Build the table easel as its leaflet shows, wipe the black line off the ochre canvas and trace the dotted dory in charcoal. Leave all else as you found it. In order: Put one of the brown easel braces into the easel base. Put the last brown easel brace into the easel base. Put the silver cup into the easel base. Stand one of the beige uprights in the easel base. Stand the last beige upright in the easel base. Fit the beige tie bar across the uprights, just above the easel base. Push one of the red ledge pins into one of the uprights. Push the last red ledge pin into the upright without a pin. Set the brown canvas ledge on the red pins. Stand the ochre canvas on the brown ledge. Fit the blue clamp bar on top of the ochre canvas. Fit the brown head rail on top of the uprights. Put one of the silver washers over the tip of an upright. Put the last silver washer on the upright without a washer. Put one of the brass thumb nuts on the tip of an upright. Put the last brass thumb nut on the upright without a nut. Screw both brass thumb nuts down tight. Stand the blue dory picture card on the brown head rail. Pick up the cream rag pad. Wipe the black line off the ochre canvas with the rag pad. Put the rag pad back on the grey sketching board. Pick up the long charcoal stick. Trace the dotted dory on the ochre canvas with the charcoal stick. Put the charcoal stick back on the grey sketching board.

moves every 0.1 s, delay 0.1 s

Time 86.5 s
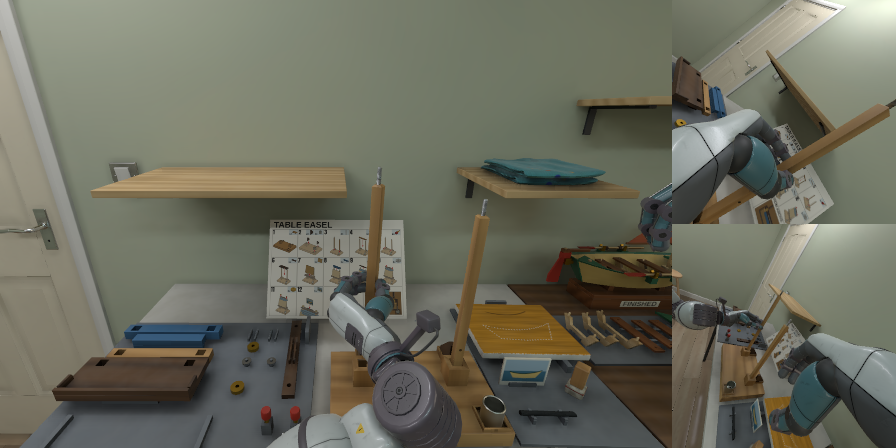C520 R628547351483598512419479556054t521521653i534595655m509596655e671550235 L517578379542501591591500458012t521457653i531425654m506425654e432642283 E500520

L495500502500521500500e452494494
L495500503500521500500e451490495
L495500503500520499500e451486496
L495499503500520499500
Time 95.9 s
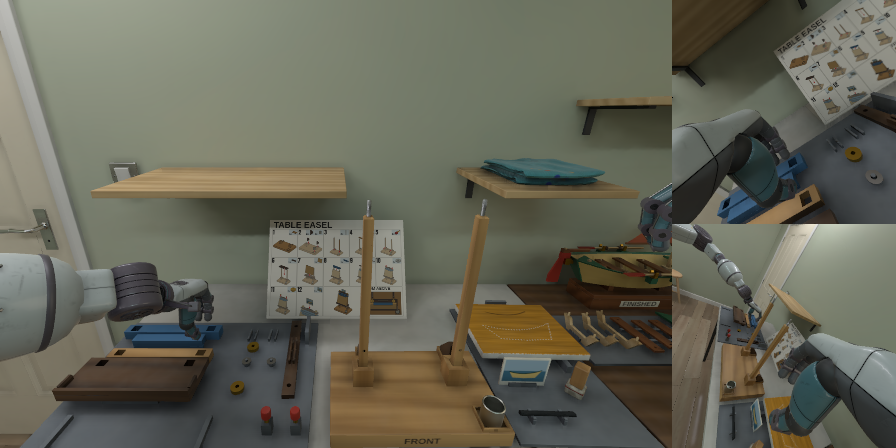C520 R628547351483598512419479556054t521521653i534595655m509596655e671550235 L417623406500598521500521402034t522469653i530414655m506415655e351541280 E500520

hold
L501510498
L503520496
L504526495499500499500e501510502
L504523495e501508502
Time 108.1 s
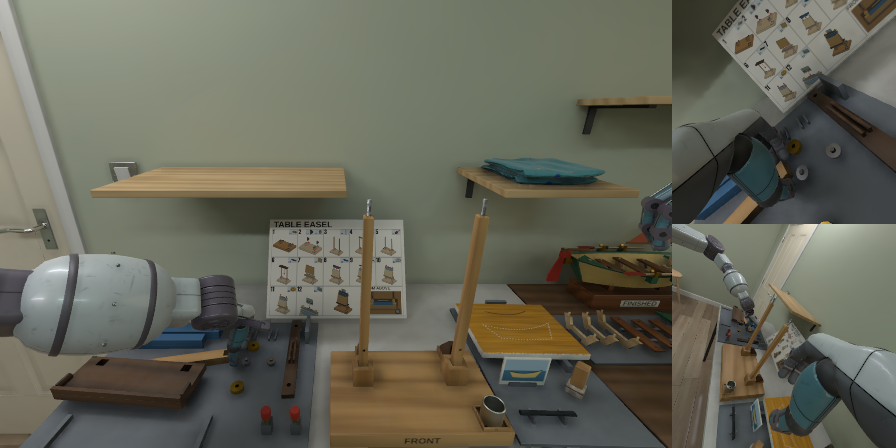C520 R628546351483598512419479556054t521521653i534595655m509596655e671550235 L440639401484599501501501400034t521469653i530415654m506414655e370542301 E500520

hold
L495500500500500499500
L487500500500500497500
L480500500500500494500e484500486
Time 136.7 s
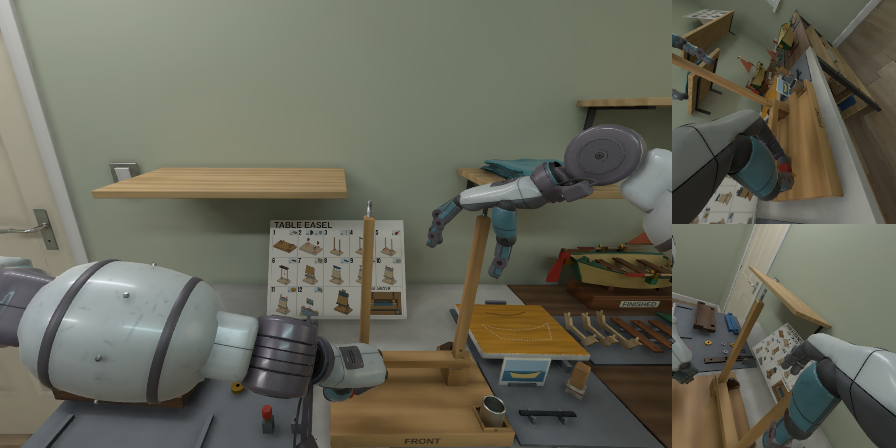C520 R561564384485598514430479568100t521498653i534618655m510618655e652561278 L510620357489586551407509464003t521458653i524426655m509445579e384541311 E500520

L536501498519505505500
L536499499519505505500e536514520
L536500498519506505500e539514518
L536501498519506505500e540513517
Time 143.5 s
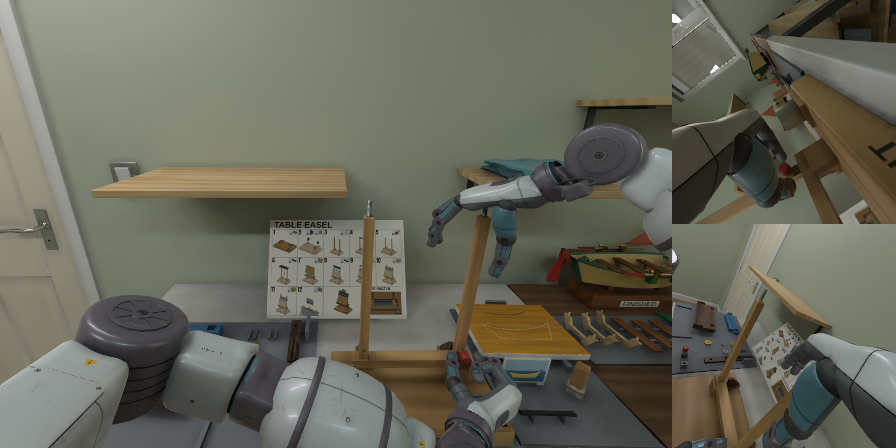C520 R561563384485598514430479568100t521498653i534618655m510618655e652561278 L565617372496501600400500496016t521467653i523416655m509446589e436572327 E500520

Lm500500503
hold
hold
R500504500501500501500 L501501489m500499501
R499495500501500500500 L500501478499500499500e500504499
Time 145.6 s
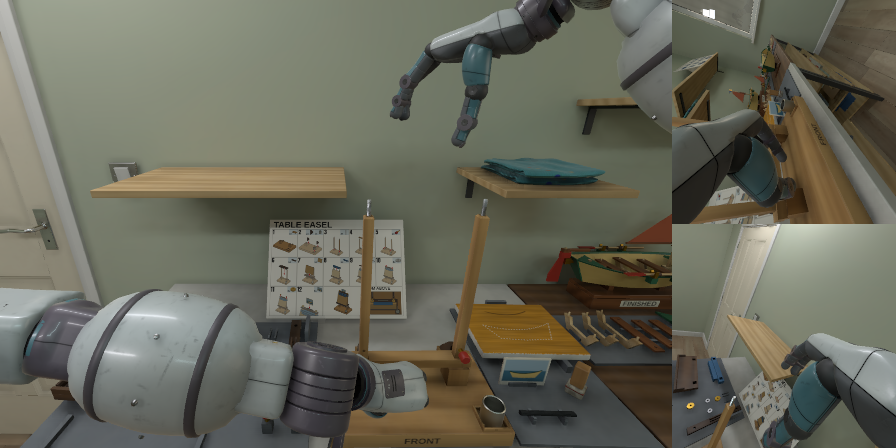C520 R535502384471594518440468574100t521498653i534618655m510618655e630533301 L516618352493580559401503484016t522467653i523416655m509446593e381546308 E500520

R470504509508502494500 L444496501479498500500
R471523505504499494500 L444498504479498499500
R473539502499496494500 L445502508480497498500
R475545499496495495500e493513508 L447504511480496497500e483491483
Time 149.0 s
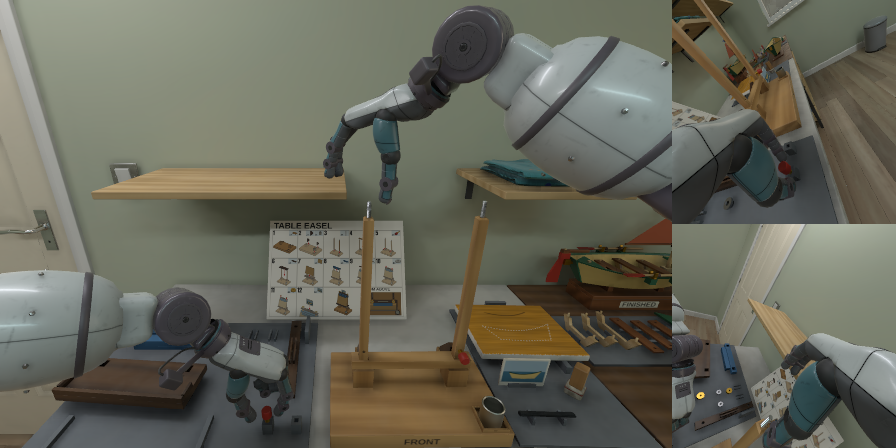C520 R510529385484597516430478568100t521498653i534618655m510618655e621541309 L467633356501600499404501473016t521467653i523416655m509446593e356546286 E500520

hold
hold
Lt500497500i501504500
Li501504500
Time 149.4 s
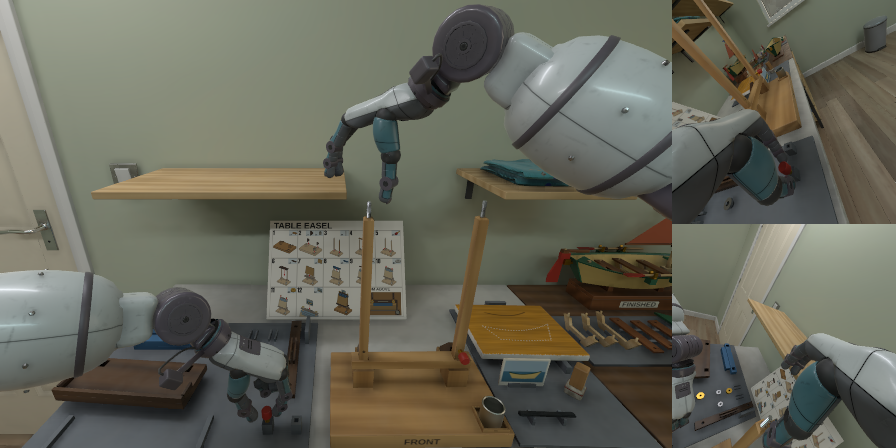C520 R510529385484597516430478568100t521498653i534618655m510618655e621541309 L467633356501600499404501473011t522464653i523421655m509446593e356546286 E500520

hold
Lt500498500i500501500
Lt499497501i499499500
hold
Lt500497500
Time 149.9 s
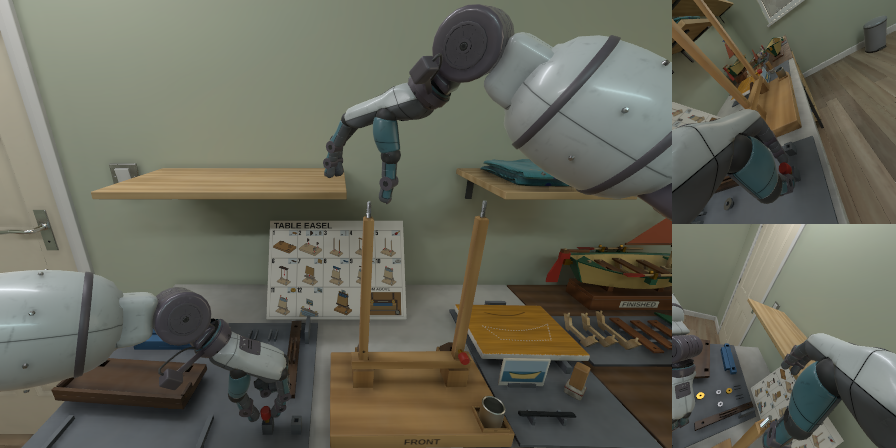C520 R510529385484597516430478568100t521498653i534618655m510618655e621541309 L467633356501600499404501473007t521461653i523422655m509446593e356546286 E500520

Lt500495500
Lt500495500
hold
Lt501495498i501507498m500500499
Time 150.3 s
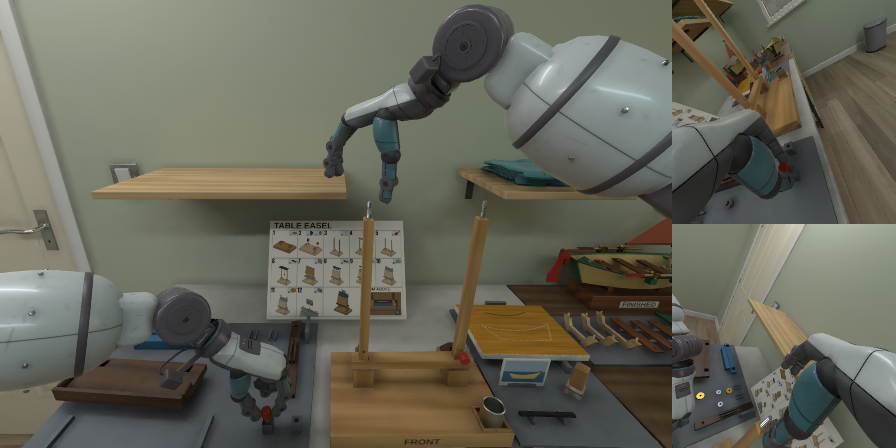C520 R510529385484597516430478568100t521498653i534618655m510618655e621541309 L467633356501600499404501473004t521457654i523421655m509445593e356546286 E500520

Lt501489496i502515496m500501496
Lt502484494i503520494
Lm500500496
Lt502483494m500500496
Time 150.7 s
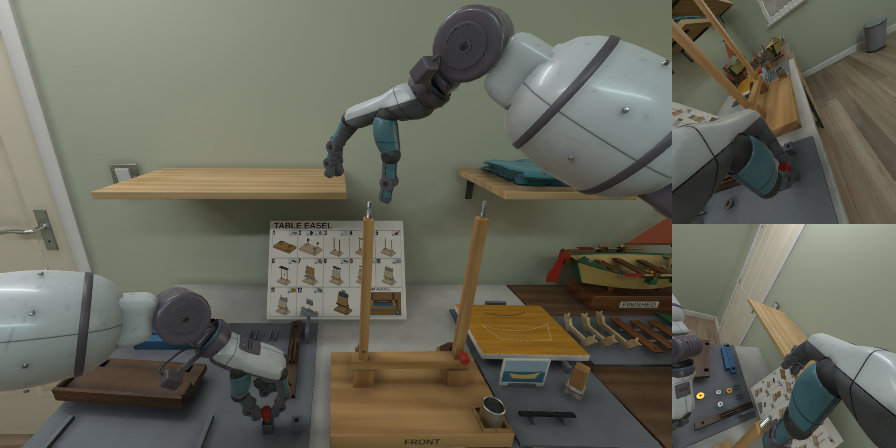C520 R510529385484597516430478568100t521498653i534618655m510618655e621541309 L467633356501600499404501473001t521456653i524424654m509446589e356546286 E500520

Lm500500496
Lm500500496
R500502500 L500498500
R499512499 L500489500m500500496
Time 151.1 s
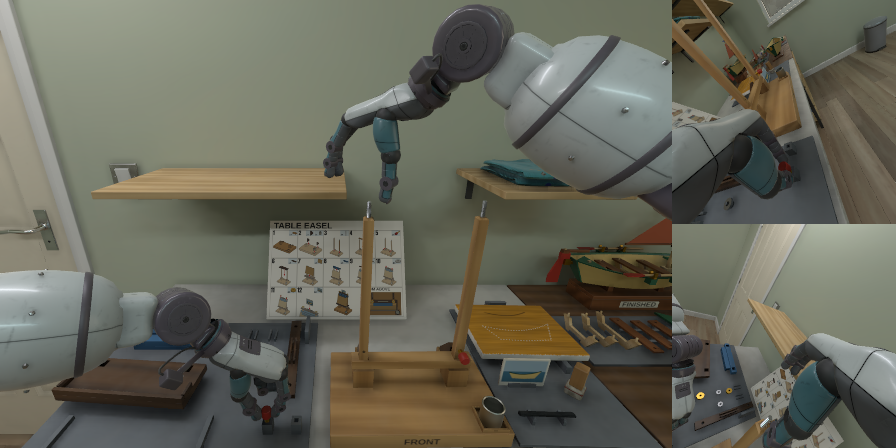C520 R510529385484597516430478568100t521498653i534618655m510618655e621541309 L467633356501600499404501473001t521456653i524423655m509446585e356546286 E500520

R499524498 L501479500
R499536497 L505474500504501501500m500500496
R500542497 L509477499509501502500e501483499
R500545499 L515485497513502503500e501481500
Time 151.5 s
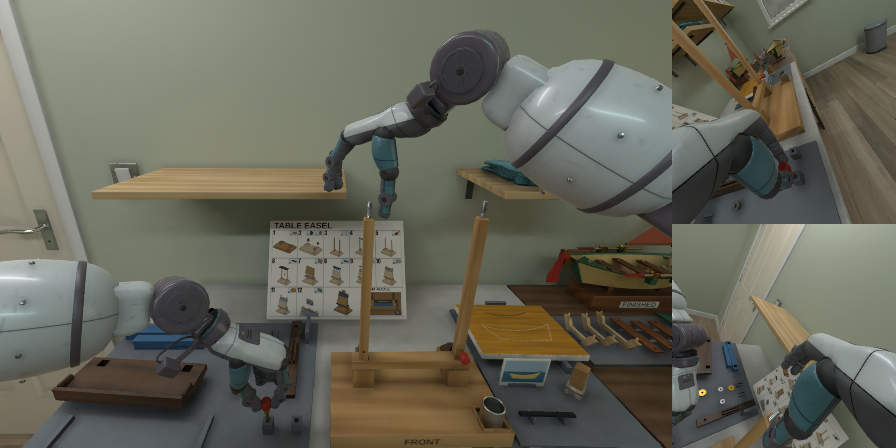C520 R510540384484597516430478568100t521498653i534618655m510618655e624549307 L468625356500600503403501474001t521456653i524423655m509446580e355541285 E500520

R500544499e508522494 L519493497517503504500m500498498
R500542500e510519492 L520498497518503504500
R500532500 L521495498519504503500
R500528500 L520499495518504503500
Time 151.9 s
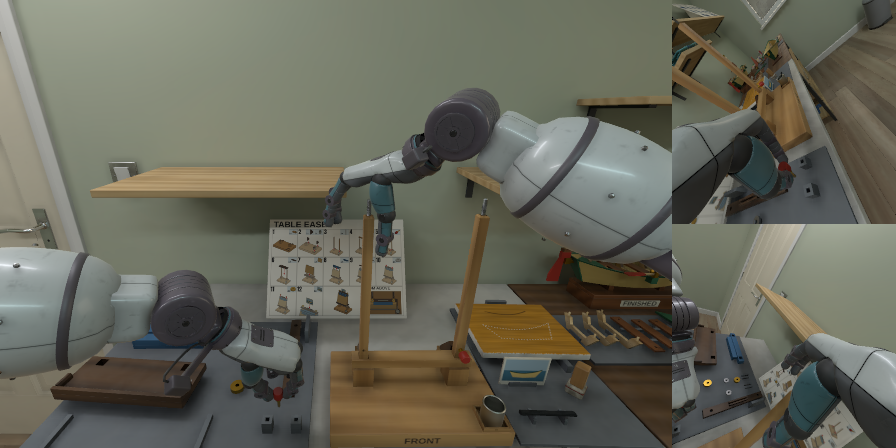C520 R510556384484597516430477568100t521498653i534618655m510618655e627556304 L475621356495596526403501478002t521456653i524423655m509444578e357535286 E500520

R500518500 L520499496519504503500
R500510501 L520499497519503503500
R500509500 L520500497519503503500
R500511500 L520500498519504503500
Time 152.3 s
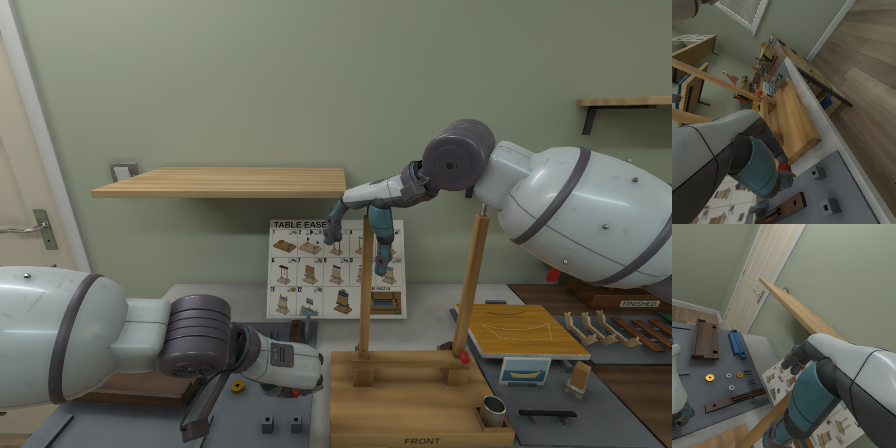C520 R510563384484597516430478568100t521498653i534618655m510618655e628559303 L484620356493586550401502483002t521456653i524423655m509444578e359542289 E500520

R500513501 L520500498520504504500
R500513502 L520500499520503504500e509527510
R500513502 L520501499519503503500e510526510
L520501500519504503500e513527510
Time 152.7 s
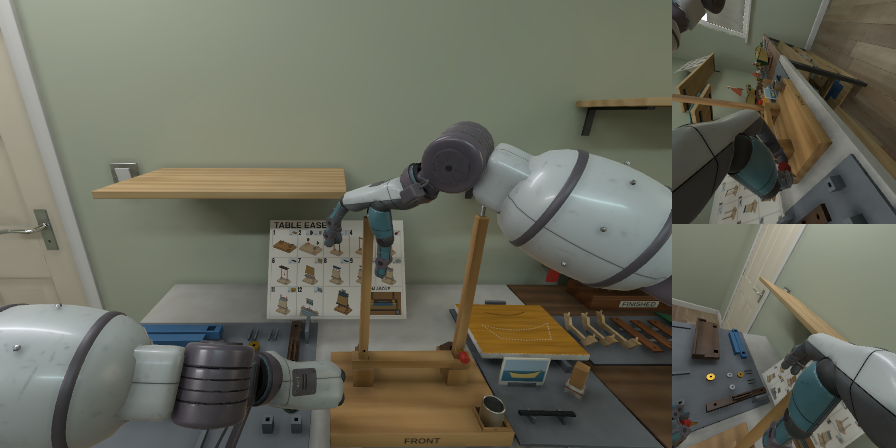C520 R510563384485598515430478568100t521498653i534618655m510618655e628559304 L492619356492569572401501488002t521456653i524423655m509444578e363553294 E500520

L520502500519504504500e513528510
L520501500520503504500e515528511
L519501500520503503500e514528509
L520502500519503503500
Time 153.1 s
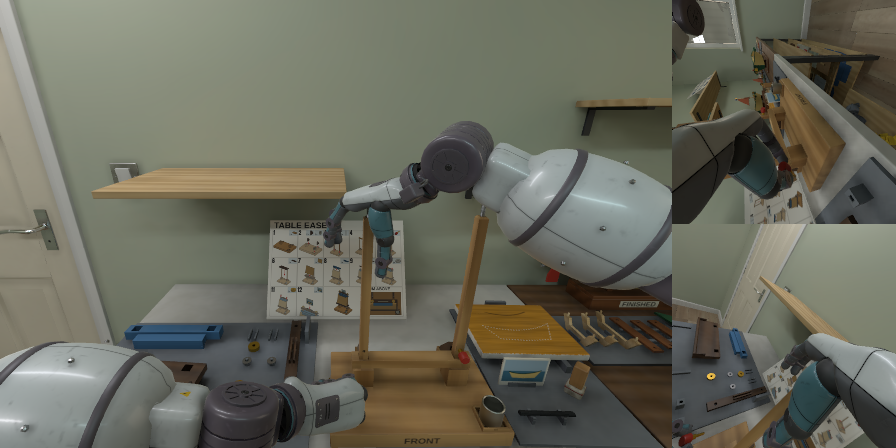C520 R510563384485598515430478568100t521498653i534618655m510618655e628559304 L500618356493547588400498493002t521456653i524423655m509444578e368564298 E500520

L519502501519504504500
L520502501519504504500t504483494
L519502501519503503500e517525507
L519502502519503503500e517522507
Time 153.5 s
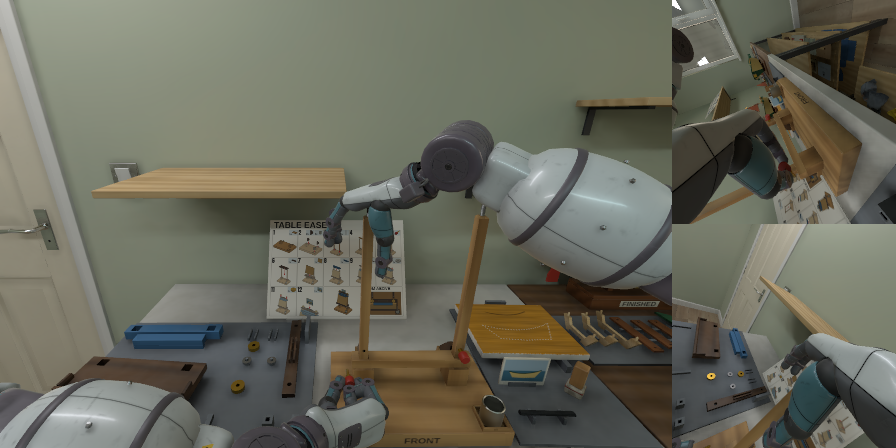C520 R510563384485598515430479568100t521498653i534618655m510618655e628559304 L508617356496521598400495497002t521456653i524423655m509444578e375575302 E500520

L517502505517503503500e516518506
L512502512512502502500e511511505
L505502517506501501500
L501501514
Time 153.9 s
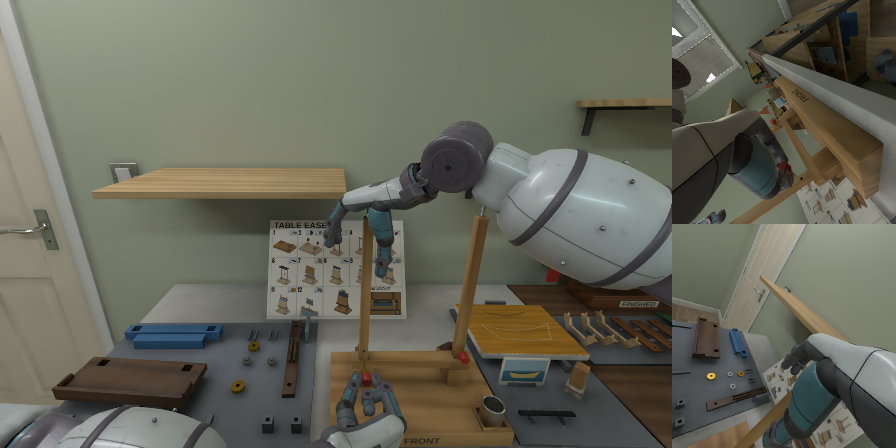C520 R510563384485598515430479568100t521498653i534618655m510618655e628559304 L514616360498501600400492498002t522456653i524423655m509444578e380580304 E500520

hold
hold
hold
hold
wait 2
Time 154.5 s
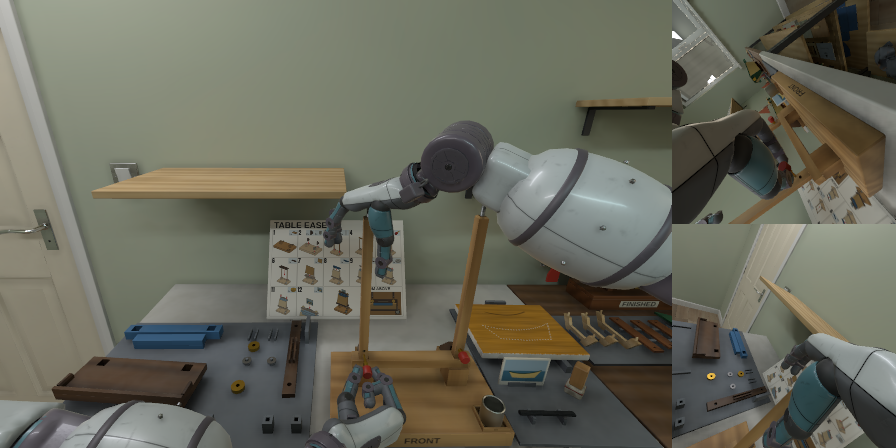C520 R510563384485598515430479568100t521498653i534618655m510618655e628559304 L514616362498500600400492498002t522456653i524423655m509444578e380580304 E500520

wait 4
L500502503
hold
hold
hold
L500502504500501500500
L500503506500503500500
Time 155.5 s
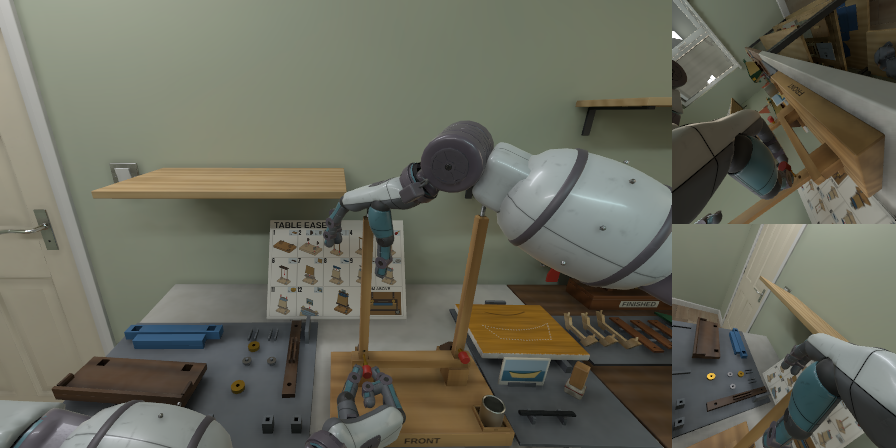C520 R510563384485598515430479568100t521498653i534618655m510618655e628559304 L514617362499500600400492499002t522456653i524423655m509444578e380580304 E500520

L499503507499503500500
L499503507499503500500
L499503508t502484495i503518494
L500502508
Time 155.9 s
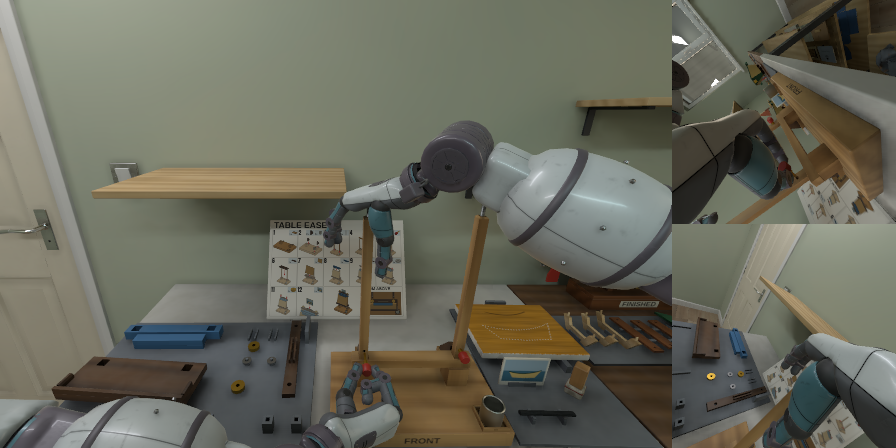C520 R510563384485598515430479568100t521498653i534618655m510618655e628559304 L514617365503500600400492503002t522456653i524423655m509444578e378579303 E500520

L500501508
L500501508
hold
hold
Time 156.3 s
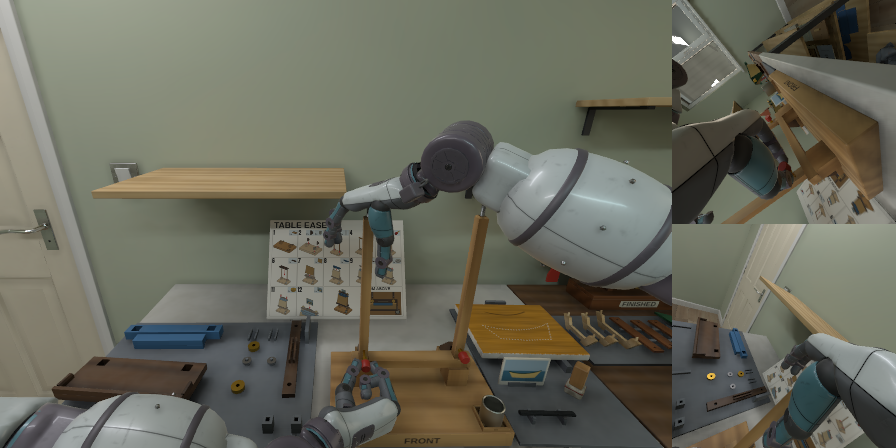C520 R510563384485598515430479568100t521498653i534618655m510618655e628559304 L514617367503500600400492503002t522456653i524424654m509444578e378579303 E500520

hold
L501501499
L501501496e500498501
L501502493e500498501
L500501493
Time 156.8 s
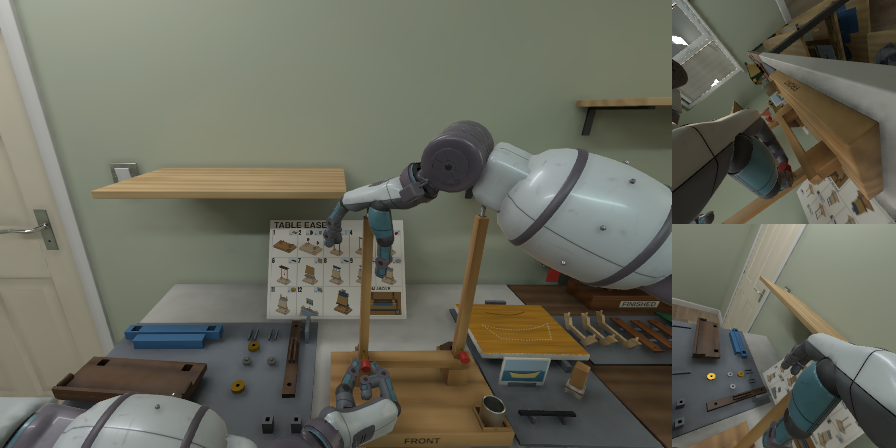C520 R510563384485598515430478568100t521498653i534618655m510618655e628559304 L514617365503500600400492503002t522456653i524424654m509444578e378578303 E500520

L500501496
hold
L500502501
hold
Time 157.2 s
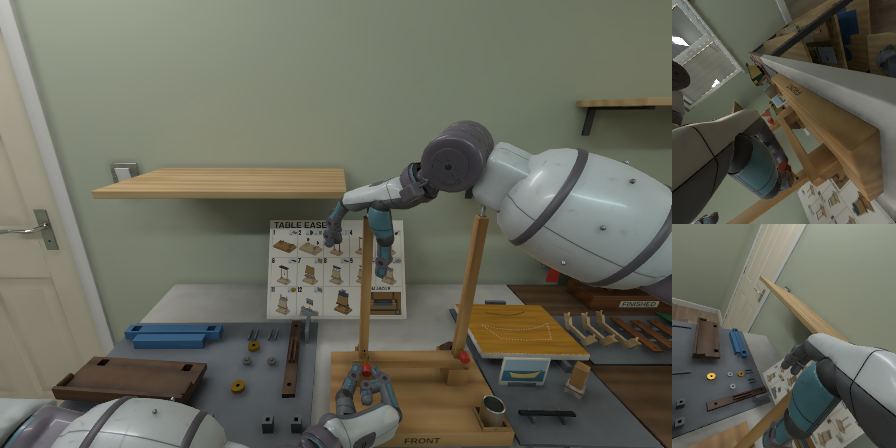C520 R510563384485598515430478568100t521498653i534618655m510618655e628559304 L514617363503501600400492503002t522456653i524424654m509444578e378578303 E500520

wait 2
L500500503498500500500
L500499504496500500500
L500499506
L500500507
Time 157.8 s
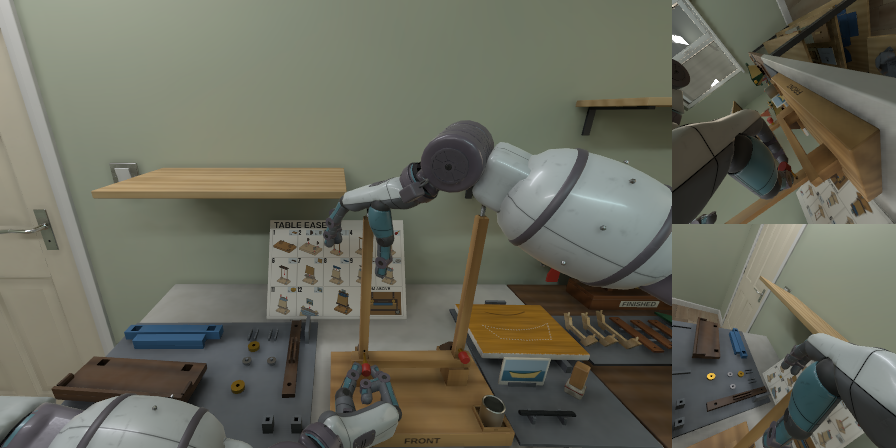C520 R510563384485598515430478568100t521498653i534618655m510618655e628559304 L514617364503504600400492503002t522456653i524424654m509444578e378577303 E500520

L500501508
L501501508
hold
hold
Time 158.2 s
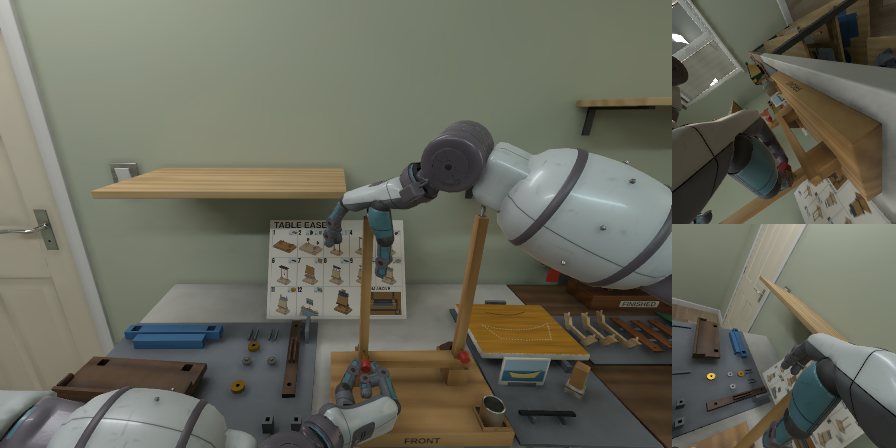C520 R510563384485598515430478568100t521498653i534618655m510618655e628559304 L514617366503504600400492503002t522456653i524424654m509444578e378577304 E500520

hold
L500501499
L500501496
L500502493
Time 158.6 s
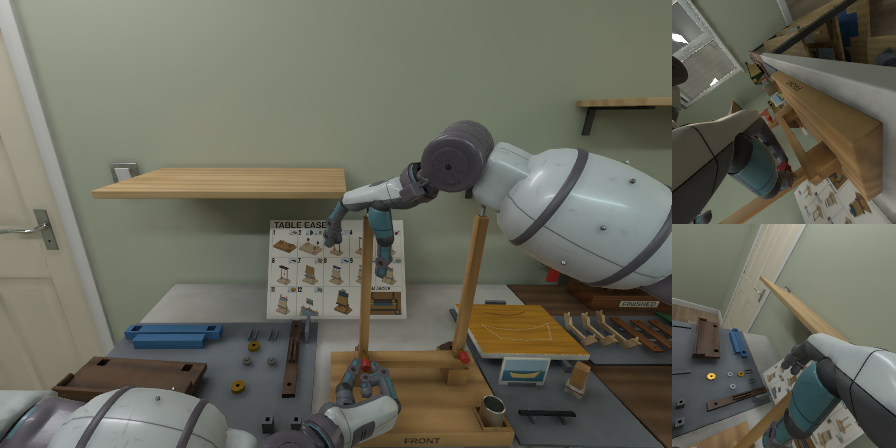C520 R510563384485598515430478568100t521498653i534618655m510618655e628559304 L514617366503504600400492503003t522456653i524424654m509444578e378577303 E500520

L500502493
L500501496
hold
hold
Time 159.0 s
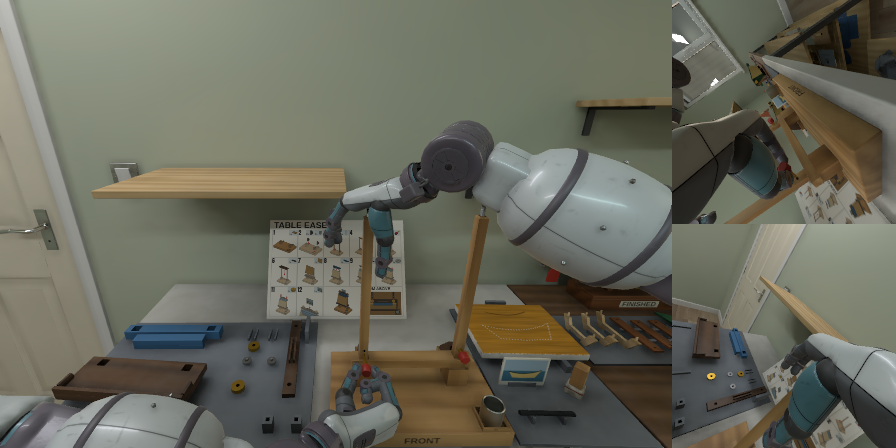C520 R510563384485598515430478568100t521498653i534618655m510618655e628559304 L514617363503504600400492503002t522456653i524424654m509444578e378578303 E500520

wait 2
L500504503502500500500
L500505504504501500500e501503500
L500505506e501500501
L500501508e501499501
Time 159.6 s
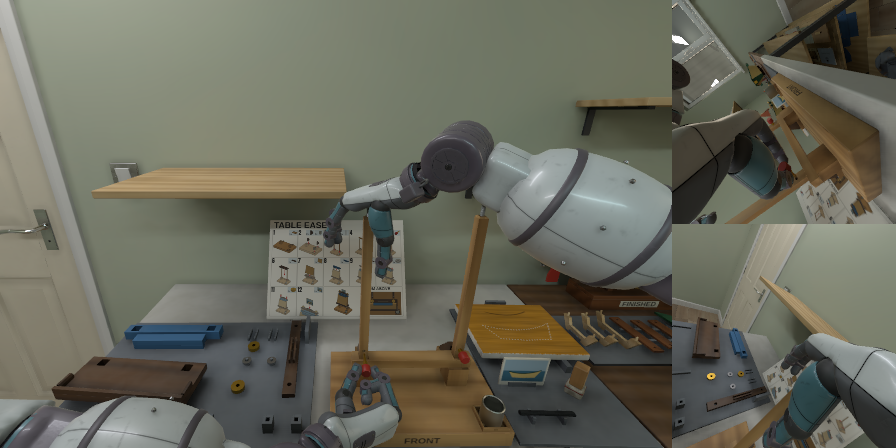C520 R510563384485598515430479568100t521498653i534618655m510618655e628559304 L514618364503500600400492503002t522456653i524424654m509444578e378578303 E500520

L500501508
L500502508
hold
hold
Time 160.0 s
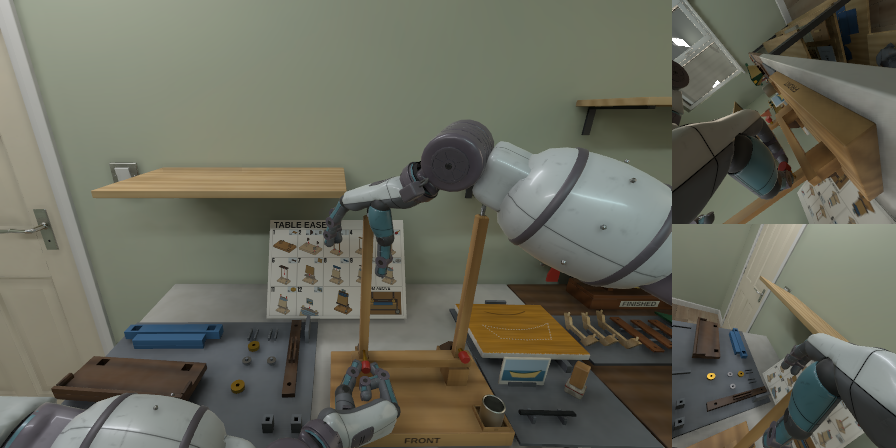C520 R510563384485598515430479568100t521498653i534618655m510618655e628559304 L514618367503500600400492503002t521456653i524424654m509444578e378578303 E500520

hold
L500501499
L500501495
L501501493
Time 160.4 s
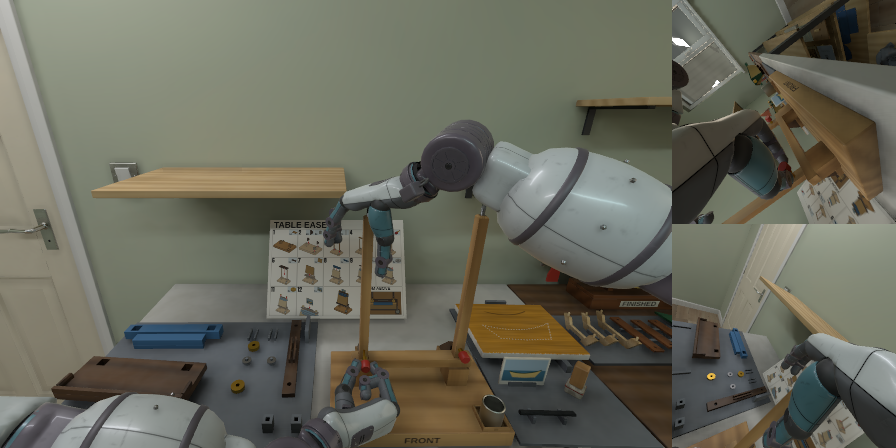C520 R510563384485598515430478568100t521498653i534618655m510618655e628559304 L514617365503500600400492503003t521456653i524424654m509444578e378578303 E500520

L500501493
L500501496
hold
hold
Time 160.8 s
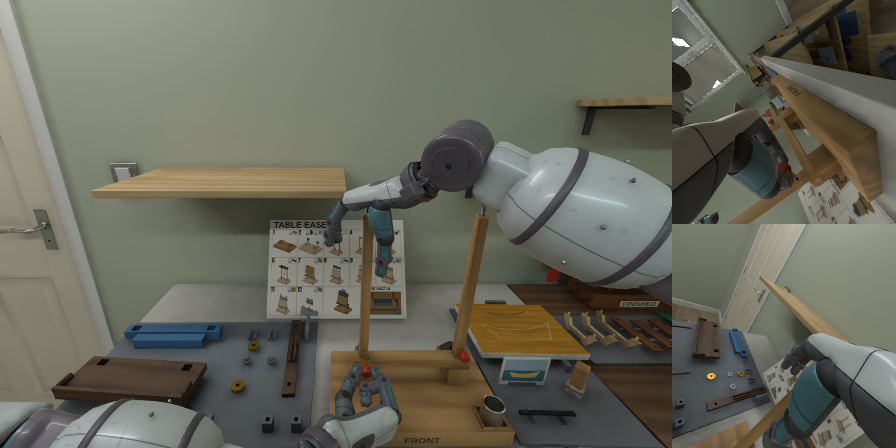C520 R510563384485598515430478568100t521498653i534618655m510618655e628559304 L514618363504500600400492504002t521456653i524424654m509444578e378579302 E500520

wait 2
L500500504
L501500505
L501500507
L500501507
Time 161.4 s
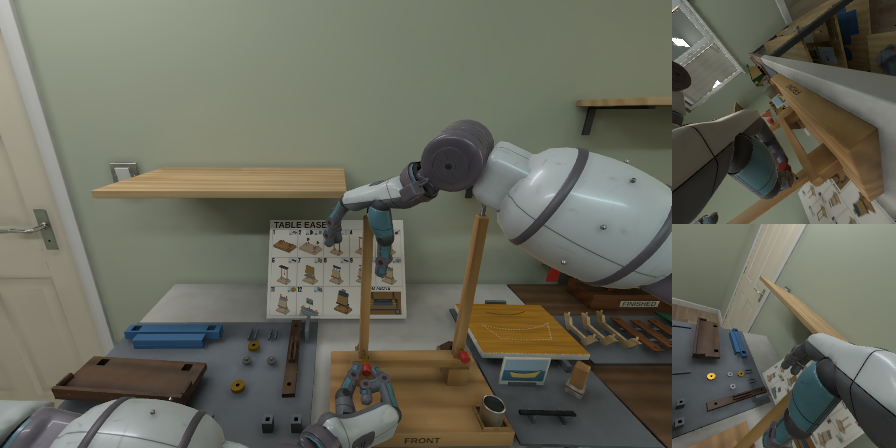C520 R510563384485598515430478568100t521498653i534618655m510618655e628559304 L514617364504500600400492504002t521456653i524424654m509444578e378579302 E500520

L499501508
L500502508
Le503496503
hold
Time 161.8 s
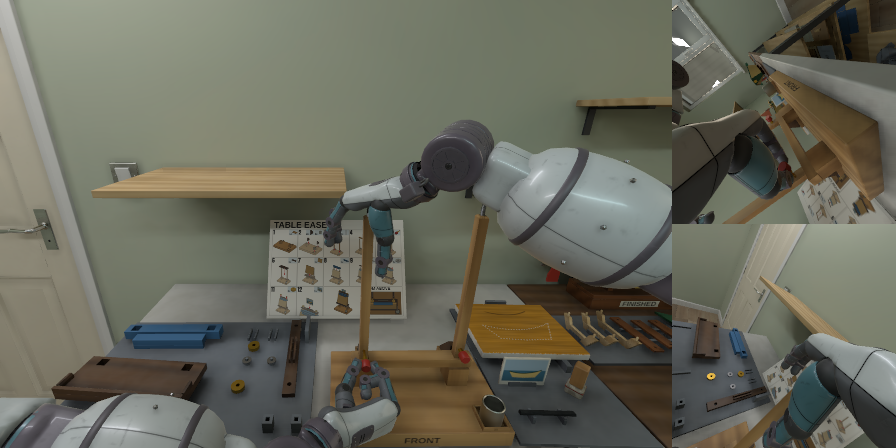C520 R510563384485598515430479568100t521498653i534618655m510618655e628559304 L514617366503500600400492503002t521456653i524424654m509444578e378578303 E500520

hold
hold
L500501505t505474490i505526490m500501501
L500501508t505469487i506531487
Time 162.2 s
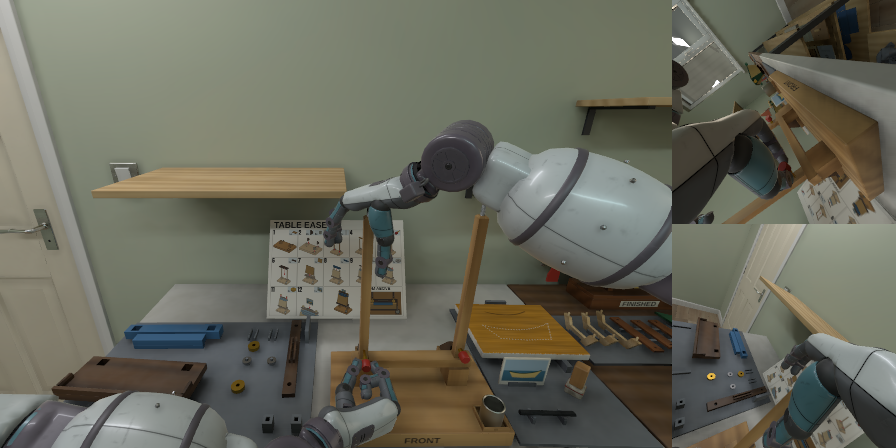C520 R510563384485598515430478568100t521498653i534618655m510618655e628559304 L514617367503500600400492503002t521456653i524424654m509444578e378578303 E500520

L500501510t505468487i505532486
L500502510i505532486
L500501510m500499500
L500501511
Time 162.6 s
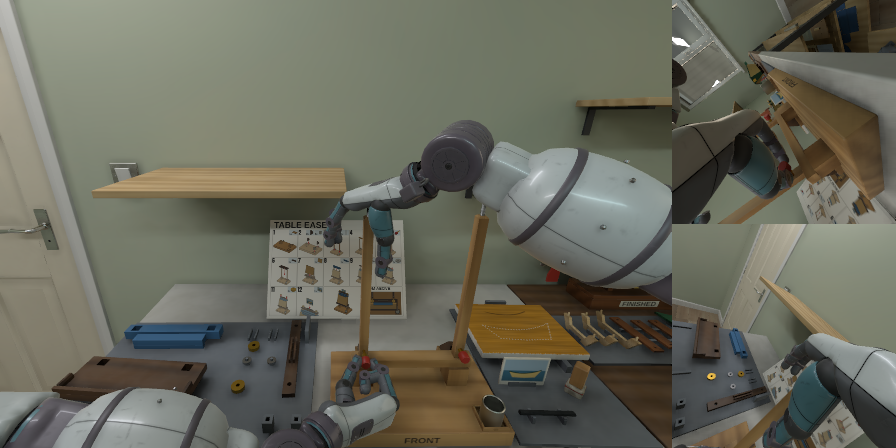C520 R510563384485598515430479568100t521498653i534618655m510618655e628559304 L514617369504500600400492504001t521456653i524424654m509445579e379578304 E500520

L500501511
L500502511
L500502510
L500501510
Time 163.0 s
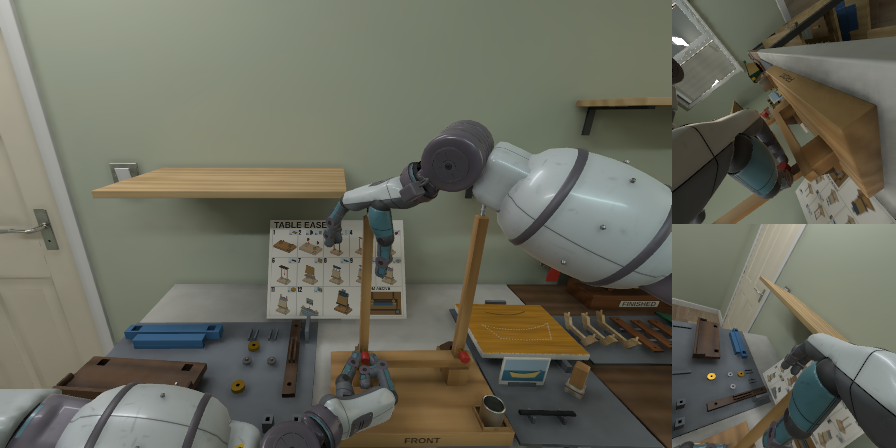C520 R510563384485598515430479568100t521498653i534618655m510618655e628559304 L514617372504500600400492504002t521456653i524424654m509444579e379578304 E500520

hold
hold
Lt504468486
hold
hold
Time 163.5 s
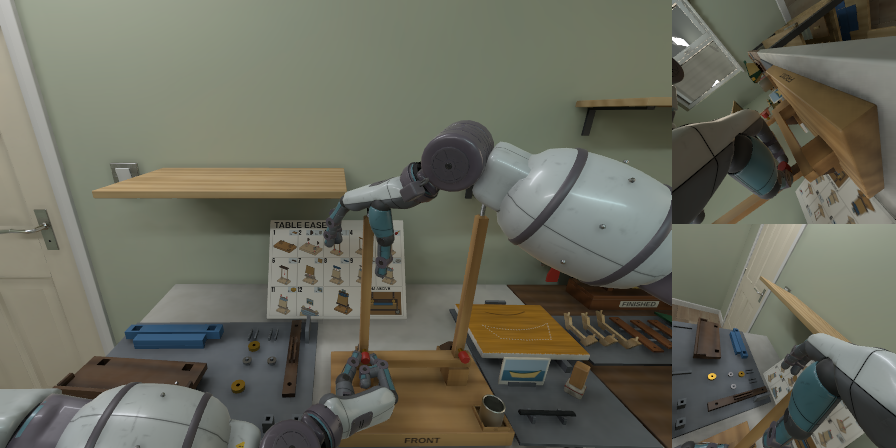C520 R510563384485598515430479568100t521498653i534618655m510618655e628559305 L514617372504500600400492504001t521456652i524424654m509444579e379578304 E500520

L500501506
L500501503t504476491i505525491
L500501502t501492498i501509498
Lt500501500i499500500
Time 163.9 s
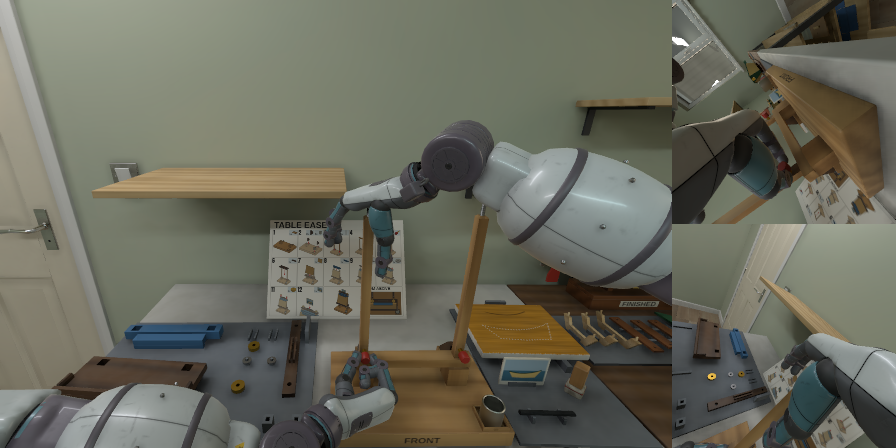C520 R510563384485598515430479568100t521498653i534618655m510618655e628559304 L514617371504500600400492504001t520456652i525424655m509444579e379578303 E500520

Li499500500
Lt500501500i499500500
Li500500499
Lt500502500i499498499
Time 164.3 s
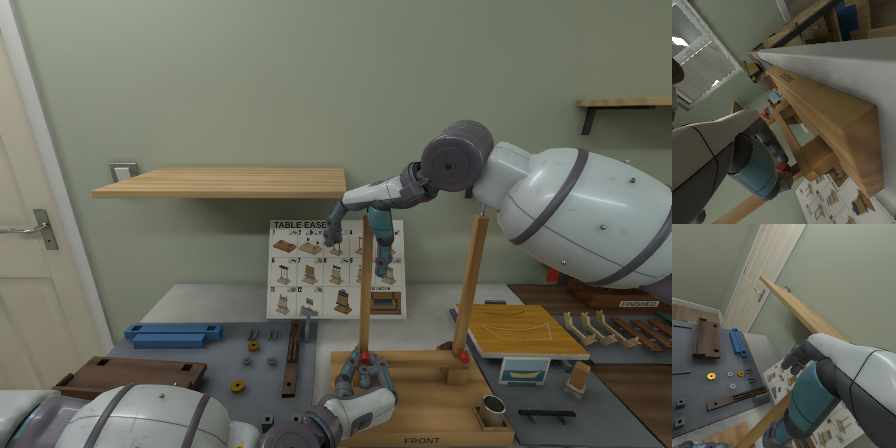C520 R510563384485598515430479568100t521498653i534618655m510618655e628559304 L514617372504500600400492504005t520458653i524422655m509444579e379578303 E500520

Lt501509500i499493499m500501503
Lt502511500i499492500m500500507
Lt501508500i499495500m500500507
Lt501503500i500500501m499500507
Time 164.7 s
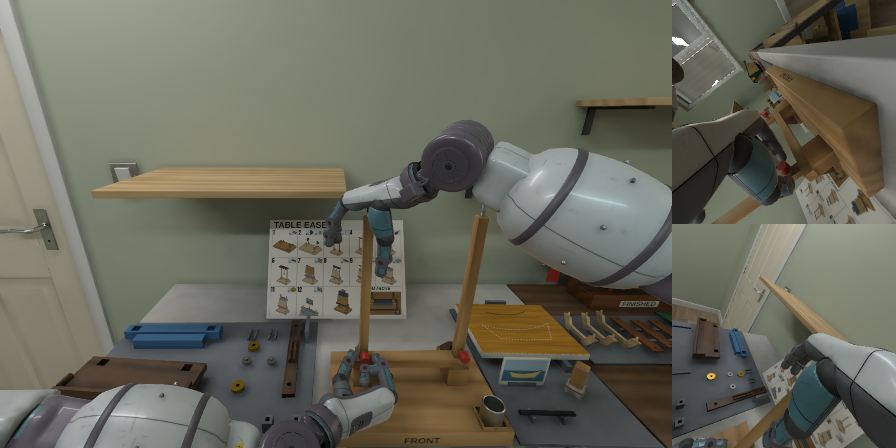C520 R510563384485598515430478568100t521498653i534618655m510618655e628559304 L514617372504500600400492504018t521468653i523414654m509444585e379578303 E500520

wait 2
Lm500500503
hold
R500511502 L500501500
R500505501 L500501492m500500502e500498500
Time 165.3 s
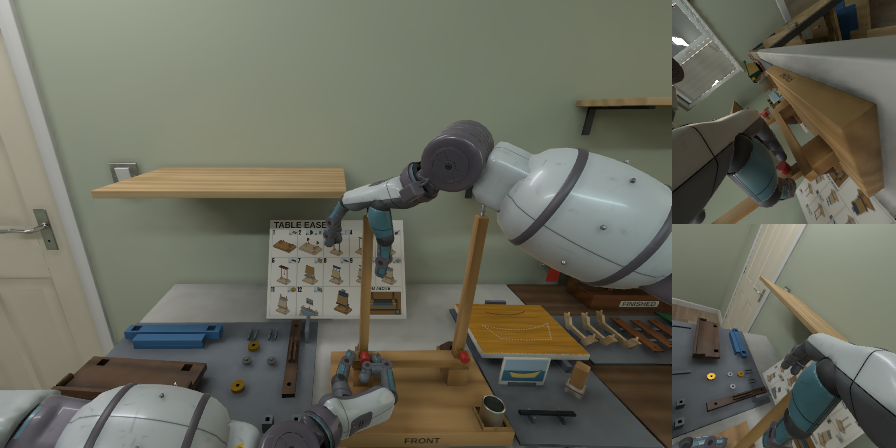C520 R510563384485598515430479568100t521498653i534618655m510618655e628559304 L514617372504500600400492504017t521468653i523416655m508445590e379578303 E500520

R500496501500500500500 L500501482e498499499
R500486500 L500501477
R500475500 L499500478m500501501
R500461499e496479504 L499499486
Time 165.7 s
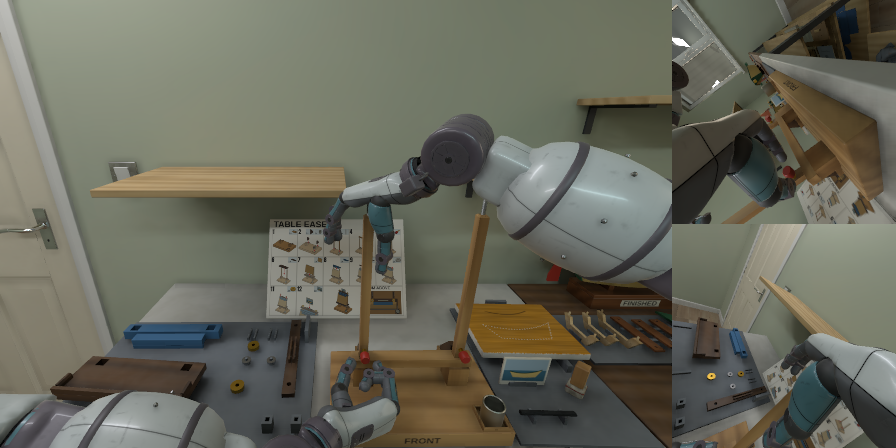C520 R510559383485598515430479568100t521498653i534618655m510618655e627556304 L514617364504501600400492504017t521468653i523416655m508445592e377578301 E500520

R499453499e493472506
R500448500
R500451501
R500459501
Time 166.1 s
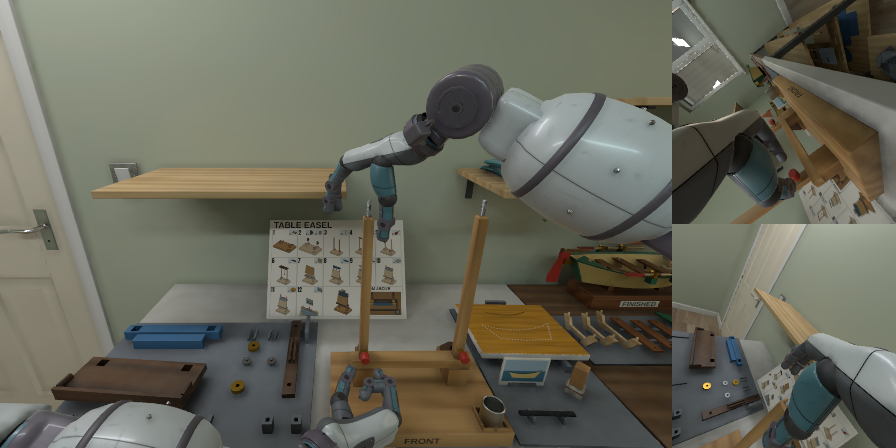C520 R510541383485598515430479568100t521498653i534618655m510618655e623546307 L514618362504500600400492504017t521468653i523416655m508446593e377579302 E500520

R499470500
R500483500
hold
hold
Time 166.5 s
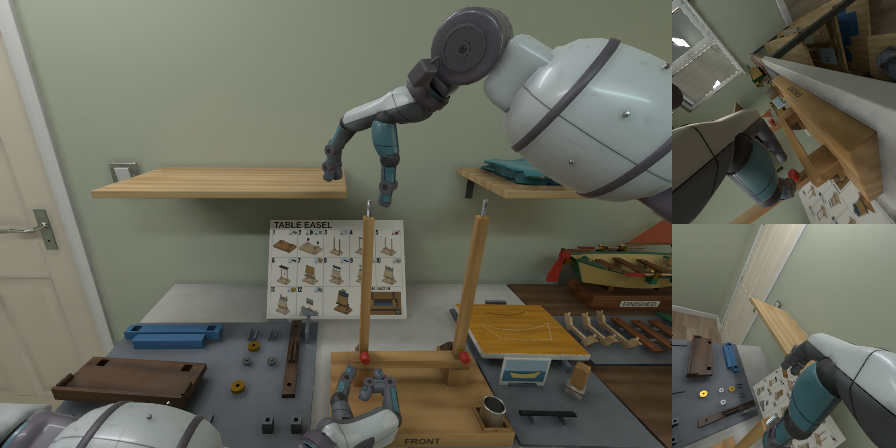C520 R510529383485598515430479568100t521498653i534618655m510618655e621541309 L514617362504500600400492504017t521468653i523416655m508446593e377579301 E500520

R500501500
hold
hold
L500500499
L500500498
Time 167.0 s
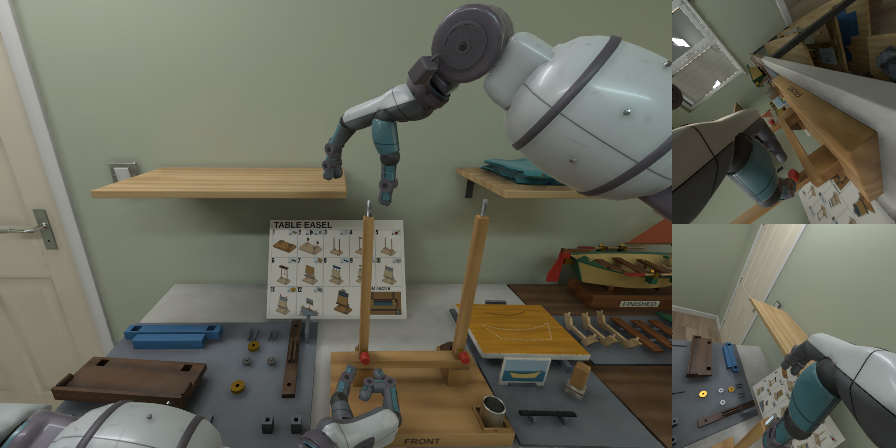C520 R510530383485598515430479568100t521498653i534618655m510618655e621541309 L514617362504500600400492504017t521468653i523416655m508446593e377579301 E500520

hold
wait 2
Lt500501501i500498500m500500501
Lt500510502i500487502m499499510
Lt500526503i503472502m498484540
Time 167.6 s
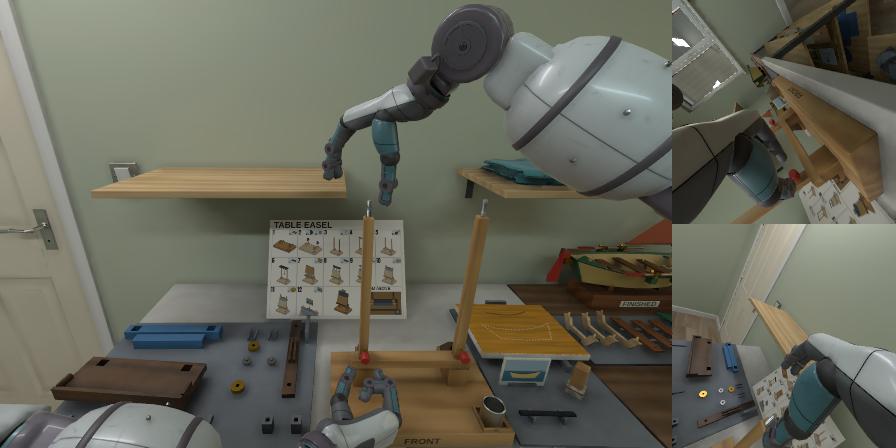C520 R510530383485598515430479568100t521498653i534618655m510618655e621541309 L514617361504500600400492504018t521469653i523415655m508446593e377579301 E500520

Lt500539499i507462499m498450557
Lt501533498i507470497m500434549
Lt500523496i508481497m502445523
Li505491498m503466504
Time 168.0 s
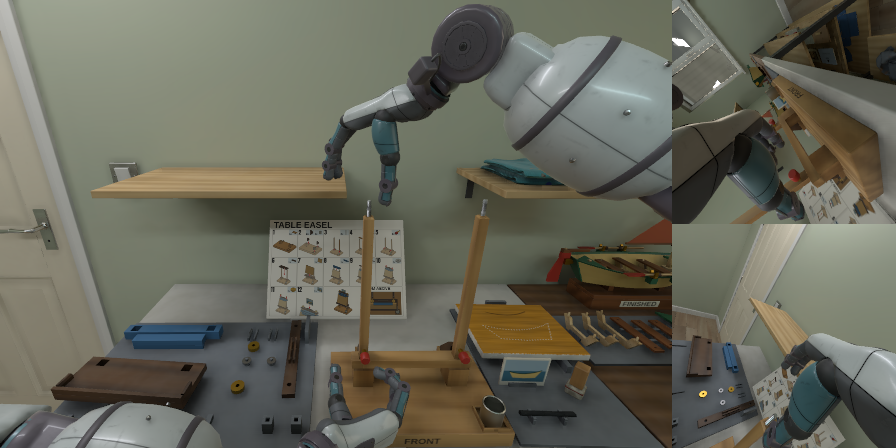C520 R510530383485598515430479568100t521498653i534618655m510618655e621541309 L514617361504500600400492504102t522507654i529376655m507393654e377579301 E500520

Lm502484500
hold
R501500500 L498500500t500496501i500504501m500502500
R511499498 L489500499498497498500t500493502i500502501m500502500
